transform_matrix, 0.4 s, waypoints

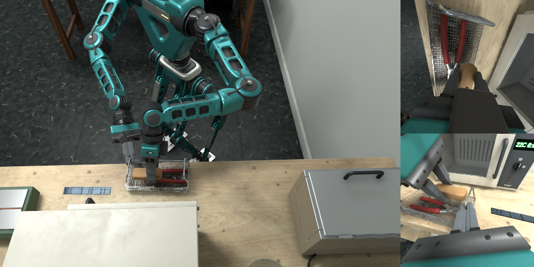R 535 321 67, 52 80 -30, 86 -47 22, 4. L 514 413 77, 37 25 -89, 67 59 44, 38. Camera 714 815 923, -41 -39 -83, -69 73 0
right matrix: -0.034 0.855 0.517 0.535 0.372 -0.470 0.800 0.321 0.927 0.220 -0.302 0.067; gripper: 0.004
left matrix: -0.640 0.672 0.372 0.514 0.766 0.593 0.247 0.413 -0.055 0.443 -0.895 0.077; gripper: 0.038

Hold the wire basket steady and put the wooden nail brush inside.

right matrix: -0.033 0.855 0.517 0.534 0.373 -0.470 0.800 0.322 0.927 0.219 -0.303 0.067; gripper: 0.000
left matrix: -0.641 0.683 0.350 0.524 0.767 0.574 0.286 0.407 -0.006 0.452 -0.892 0.053; gripper: 0.028
